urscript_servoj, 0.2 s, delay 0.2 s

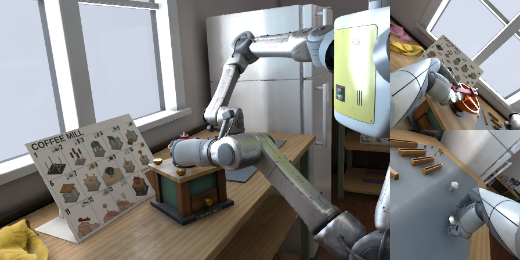R joints 68 79 -108 115 -112 85 -6, 351 -467 27, -1 -2 -100, -44 -90 2, 21, tips 14 25 134, 17 77 136, 7 47 80, -11 44 71. L joints 14 13 -37 124 18 -46 86, 546 -78 215, 5 -97 -24, -100 -5 0, 9, tips 16 -33 135, 17 -68 136, 7 -47 80, -11 -43 71. Torso joints 750. Base. Camera 514 845 473, 0 -97 -23, -100 2 -8
servoj([1.1950, 1.3750, -1.8861, 2.0048, -1.9540, 1.4917, -0.1107]) # right
rq_move(203) # right
set_thumb([0.014, 0.025, 0.134]) # right
set_index([0.017, 0.077, 0.136]) # right
set_middle([0.007, 0.047, 0.080]) # right
set_ring([-0.011, 0.044, 0.071]) # right
servoj([0.2502, 0.2262, -0.6532, 2.1683, 0.3058, -0.8042, 1.5048]) # left
rq_move(234) # left
set_thumb([0.016, -0.033, 0.135]) # left
set_index([0.017, -0.068, 0.136]) # left
set_middle([0.007, -0.047, 0.080]) # left
set_ring([-0.011, -0.043, 0.071]) # left
set_torso([0.750])
set_base([0.000, 0.000, 0.0000])

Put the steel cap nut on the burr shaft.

servoj([1.1914, 1.3710, -1.8865, 1.9988, -1.9524, 1.4904, -0.1132]) # right
rq_move(204) # right
set_thumb([0.014, 0.024, 0.134]) # right
set_index([0.017, 0.077, 0.135]) # right
set_ring([-0.011, 0.044, 0.072]) # right
rq_move(235) # left
set_base([0.000, 0.000, 0.0004])
